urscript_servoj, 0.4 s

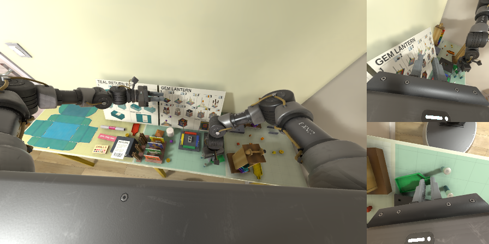R joints 69 13 -125 97 -58 -13 -24, 334 -156 37, -21 -7 -97, -30 95 -1, 14. L joints 80 46 -120 93 15 24 -107, 584 145 309, 27 -92 -28, -96 -28 1, 25. Torso joints 916. Base. Camera 119 4 798, 53 3 -85, 5 -100 0
servoj([1.2129, 0.2316, -2.1889, 1.6890, -1.0094, -0.2212, -0.4199]) # right
rq_move(223) # right
servoj([1.4004, 0.8088, -2.1006, 1.6184, 0.2647, 0.4254, -1.8671]) # left
rq_move(198) # left
set_torso([0.916])
set_base([0.000, 0.000, 0.0000])

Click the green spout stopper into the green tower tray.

servoj([1.2015, 0.2292, -2.1924, 1.6715, -1.0002, -0.2239, -0.4313]) # right
rq_move(255) # right
set_base([0.000, 0.000, 0.0003])
